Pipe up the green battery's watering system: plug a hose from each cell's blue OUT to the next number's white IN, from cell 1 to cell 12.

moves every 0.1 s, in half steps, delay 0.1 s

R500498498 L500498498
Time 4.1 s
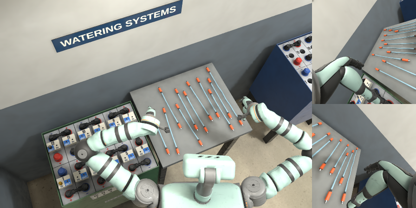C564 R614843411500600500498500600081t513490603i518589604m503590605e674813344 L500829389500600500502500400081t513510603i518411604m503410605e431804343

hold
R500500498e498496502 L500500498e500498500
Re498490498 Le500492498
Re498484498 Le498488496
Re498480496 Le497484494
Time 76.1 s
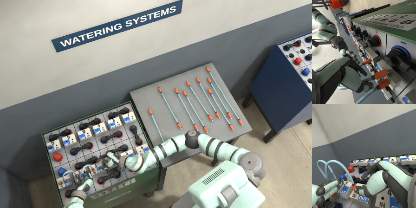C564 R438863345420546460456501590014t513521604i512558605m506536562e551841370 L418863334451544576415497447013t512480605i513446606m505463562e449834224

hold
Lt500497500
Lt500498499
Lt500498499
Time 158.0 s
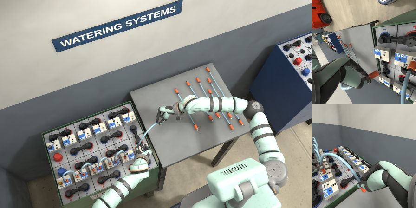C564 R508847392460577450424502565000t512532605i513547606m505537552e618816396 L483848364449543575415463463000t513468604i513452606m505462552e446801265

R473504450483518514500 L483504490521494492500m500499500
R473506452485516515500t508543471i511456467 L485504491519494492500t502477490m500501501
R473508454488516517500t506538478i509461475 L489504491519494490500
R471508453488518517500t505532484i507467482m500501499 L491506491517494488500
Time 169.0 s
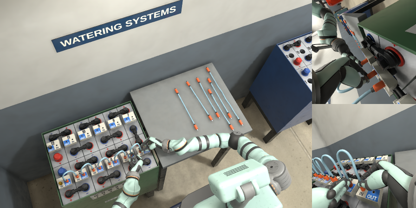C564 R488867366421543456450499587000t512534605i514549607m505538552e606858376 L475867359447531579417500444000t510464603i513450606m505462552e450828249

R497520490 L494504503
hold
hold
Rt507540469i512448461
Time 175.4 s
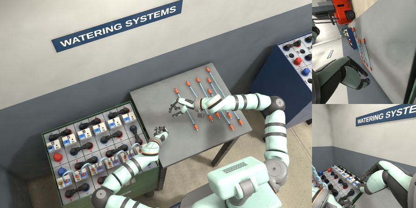C564 R525815394439571464434481573004t513527605i513552605m505536562e639805397 L509860393470554579405494468000t511468603i513448606m506464562e451819297

R513486505 L516494519t501504501
R504496502502498500500 L505496506
R500500500
hold
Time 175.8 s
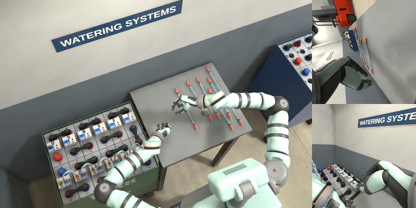C564 R527813396442574466432479570004t513527605i513552605m505536562e641802396 L512859397473556578404495471004t513473605i513448606m506464562e454816304

hold
hold
L502498496
R500498496 L500500496
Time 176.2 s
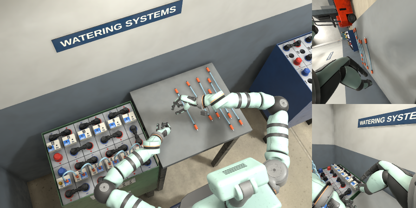C564 R527813396442574466432479570004t513527605i513552605m505536562e641802396 L512859397473556578404495471004t513473605i513448606m506464562e454816304

hold
hold
hold
B500497502
B499489507
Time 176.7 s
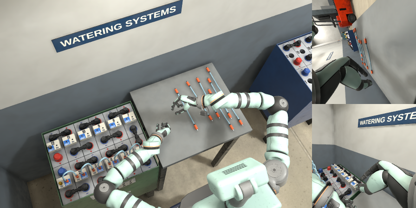C564 R527813396442574466432479570004t513527605i513552605m505536562e641802396 L512860397473556578404495471004t513473605i513448606m506464562e454816304

B498477513
B497464520
B497454526
B496446531
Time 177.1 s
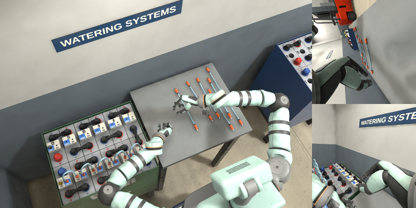C564 R530813396444574464429479568004t513527605i513552605m505536562e646802401 L515860397471556577405495468004t513473605i513448606m506464562e462816302

B496441534
L500498498 B496438536
B496438536
B496441535
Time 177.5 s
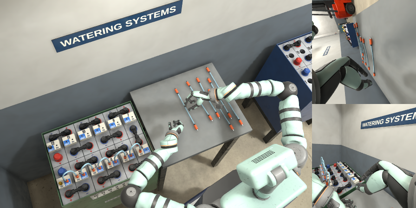C564 R545813401448574457422479559004t513527605i513552605m505536562e659802422 L530860400462556573410495457004t513473605i513448606m506464562e490816299

B497445532
B497452527
B497462522
B498473516
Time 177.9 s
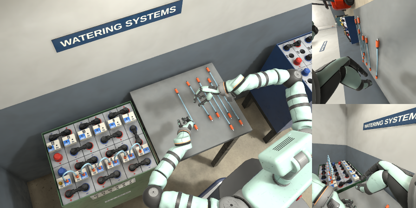C564 R555813407452574453417479552004t513527605i513552605m505536562e665802434 L540860404455556570414494449004t513473605i513448606m506464562e505816299

B499485509
hold
hold
hold
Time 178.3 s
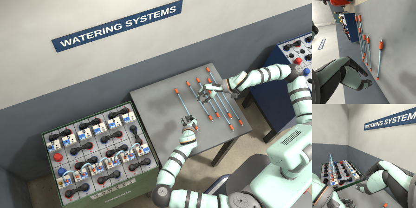C564 R558813408453574451416479550004t513527605i513552605m505536562e666802439 L543860405453556568416494447004t513473605i513448606m506464562e511816299

hold
hold
hold
hold
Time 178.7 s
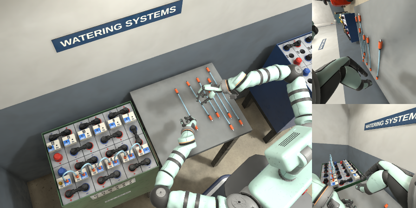C564 R557813408453574451416479550004t513527605i513552605m505536562e667802439 L542860405453556568416495447004t513473605i513448606m506464562e511816300

hold
R505498512506498499500 L518496498498500498500
R513498531510494499500 L538496498493502495500
R521502546514492499500 L554494501487502493500
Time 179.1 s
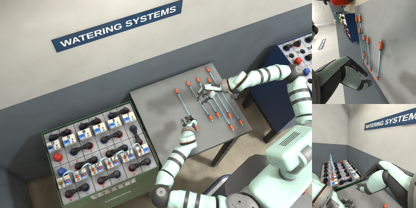C564 R557813409454575453415479549004t513527605i513552605m505536562e668802439 L544860405454557568415495447004t513473605i513448606m506464562e511816301

R523508554520490498500 L564494502485502491500
R524514558522488496500 L568496501483502490500
R521518556522488496500 L566496500481502488500
R521524556524486498500 L566496500481502486500
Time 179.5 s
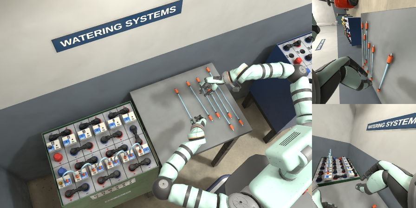C564 R562816421459582460411474539004t513527605i513552605m505536562e672803439 L557860405459567562414495449004t513473605i513448606m506464562e513814309

R521528556526486498500 L568496501479502486500
R523534556528484495500 L569498503477502486500
R524538558528484495500 L567498504476502484500
R524542558530484495500 L567498504476502484500
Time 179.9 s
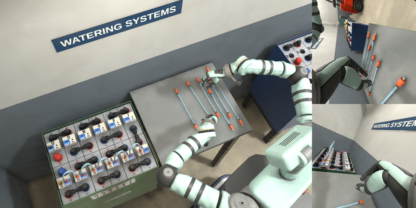C564 R567824436465590473407470521004t513527605i513552605m505536562e676808439 L574860406469582548413496451004t513473605i513448606m506464562e519808323

R523548556532482495500 L567500504474502484500
R523552556532482495500 L565502504472502485500
R523554556532482495500 L563502506474502484500
R523556556532482495500 L563502508474502484500
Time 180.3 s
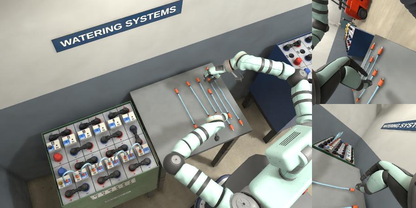C564 R572834449470595488405471504004t513527605i513552605m505536562e678813439 L587861407478592533412496452004t513473605i513448606m506464562e525805332

R523558556532482495500 L561504508472502485500
R523562554531482493500 L559506508472502485500
R523564554533482493500 L555508511472500485500
R523564554533482493500 L553512513472500485500
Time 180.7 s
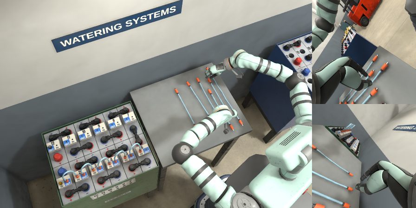C564 R578848463475596507404476484004t513527605i513552605m505536562e678820439 L601863409489599513411497454004t513473605i513448606m506464562e534805342

R525564552531482493500 L552514515474502484500
R525564554531482493500 L550516519475504486500
R527562554531482493500 L546520522477504488500
R525552546526488496500 L538522522483502492500
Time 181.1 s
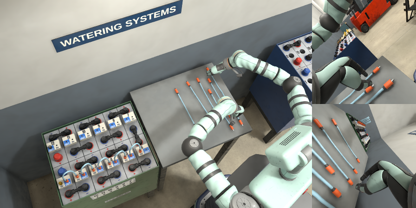C564 R584865478477593528408488464004t513527605i513552605m505536562e676829437 L614867413502599489410497457004t513473605i513448606m506464562e550814353

R522542538518494496500 L530522521491502495500
R517528527512496497500 L519516514496504498500
R512514517 L511510509
R505506508504500500500 L506504503
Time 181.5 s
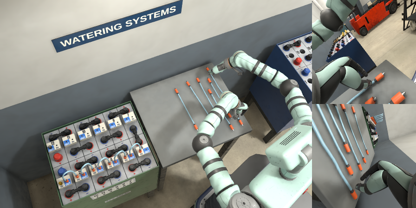C564 R588874486477590537409495458004t513527605i513552605m505536562e675833436 L620872417505598482409497459004t512473605i513448606m506464562e558818356

R502500502 L502500502500500498500
hold
hold
R500496496 L500498496
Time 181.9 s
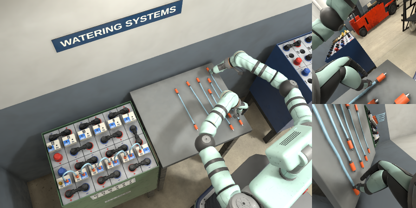C564 R589875488477589539409495458004t513527605i513552605m505536562e674833436 L621873418506598481409497460004t513473605i513448606m506464562e560820357

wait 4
R500494496 L498496496
hold
hold
hold
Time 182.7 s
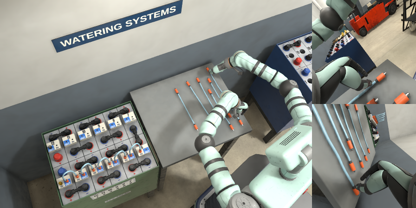C564 R589875488477589539409495458004t513527605i513552605m505536562e674833436 L621873418505598481409497460004t513473605i513448606m506464562e560820357

R491512511502498500500 L499522490492498497500
R484528524 L501546486483496494500
R487530515500498498500 L499542490483496492500
R494522505 L499526494485498493500
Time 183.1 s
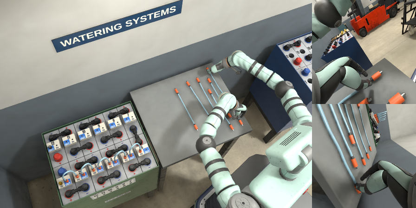C564 R587880491477589539410496457004t513527605i513552605m505536562e669834435 L621879417509596474409497458004t513473605i513448606m506464562e561824356

R498512498 L501514494
R500506498 L502508496
R500502496 L500504496500500500500
R500502496t500499500
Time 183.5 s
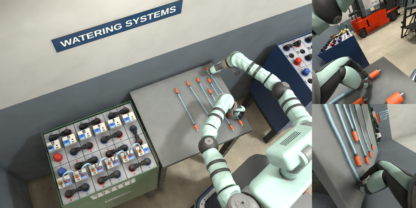C564 R586882492477589539410496456004t512528604i513552605m505536562e665836434 L621882416512594469409497458004t512473605i513449605m506464562e565827357

L498504496i500499500
hold
Rt501503500i500497500 Li500499500
R500504498t501505500i501495500
Ri501495500
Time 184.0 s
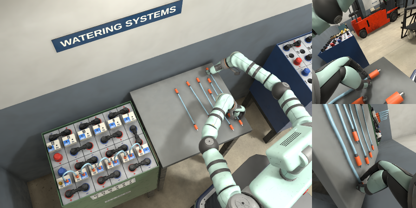C564 R586883491478589539410496457003t512528604i513551606m505536562e665836434 L621882416512594469409498458004t513473605i513449605m505464562e565828357

R500504498t502505500i501494500 Lt500501500
Rt502503499i501496499
R502506498500500500500t502512497i502488496m500500498
Rt503520493i503481492m500500497
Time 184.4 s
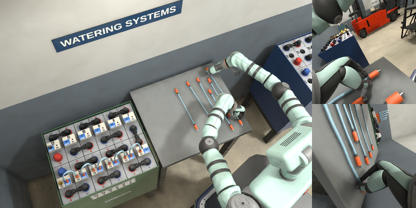C564 R586883491477589539410496456000t511530605i513548606m505536562e665836434 L621882416512594469409498458004t513473604i513448605m505464562e565828357

Rt503521492i504478491
R502506498m500500497
R502504498i502479490m500500497
R502494500t503521491 Li499499501
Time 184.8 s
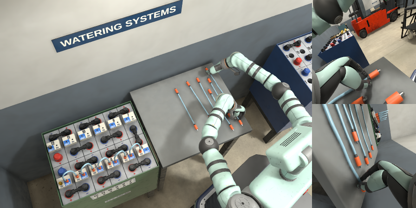C564 R586883491477589539410495456000t512531605i514547606m505536558e665836434 L621882416512594469409498458004t513473604i513448605m505464562e565828357

R502470500i504479490m500500497 Lt500502500
R500446498t502518493i503481492e509470511 Lt500501500
R500448496t502512496i502487495m500500498
R500464496t502510497i502489496m500500498 Lt500499500
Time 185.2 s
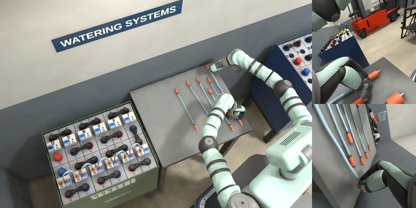C564 R586875492477589539410496457000t512531605i514548606m505537555e668831436 L621882416512594469409498458005t513474604i513449606m505464562e565828357

R500482496 Li499497500
Rm500501498
hold
hold
L496504500i499497501
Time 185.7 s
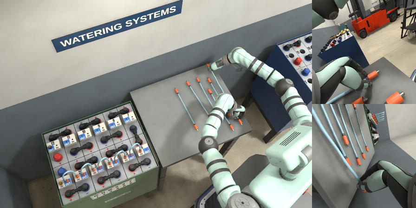C564 R586873491477589539410496456000t512531605i514548606m505537553e668831436 L621882416512594469409498458004t513473604i513449605m505464562e565828357

L496504504
hold
hold
Lt499500500
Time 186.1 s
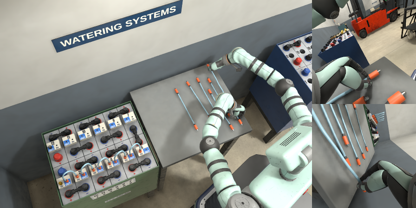C564 R586873491477589539410496456000t512531605i514548606m505538553e668831436 L621882417512594469409498458004t513473604i513450605m505464562e566828357

Li499495501
hold
Lt499498500i499499501
Lt499495500i500503501
Li500504500
Lt500495500i501505500
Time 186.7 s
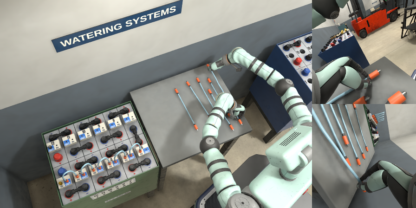C564 R586873491477589539410496456000t512531605i514548606m505538553e668831436 L621882417512594469409498458001t513471605i513451606m505464562e566828357

L496506496t501496499i501505499
Lt501488496i502513495m500500498
Lt502481492i503520491m500500497
Lt502479492i504521491
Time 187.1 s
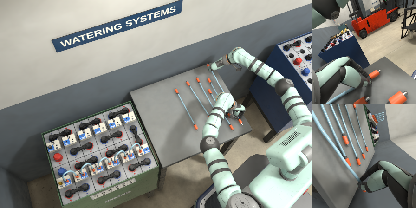C564 R586873491477589539410496456000t512531605i514548606m505538553e668831436 L621882418512594469409498458000t513470605i514452606m505464562e567828357

Lm500500497
Lm500500497
hold
Lm500500497
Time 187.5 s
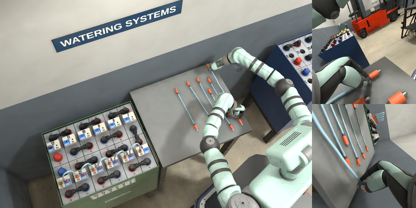C564 R586873491477589539410496456000t512531605i514548606m505538553e668831436 L621882417512594469409498458000t513469605i513453606m506464558e567828357

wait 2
Lm500500498
L496502496
L496498496
L498494496m500499498
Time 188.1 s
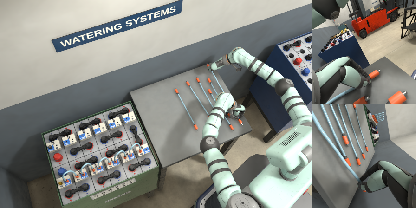C564 R586873491477589539410496456000t512531605i514548606m505538553e668831436 L621882417512594469409498458000t513469605i513453606m506463554e567828357

L497490494
L499490494t502482493i504518492
Lt501488496i502513495
Lt501489496i502511496
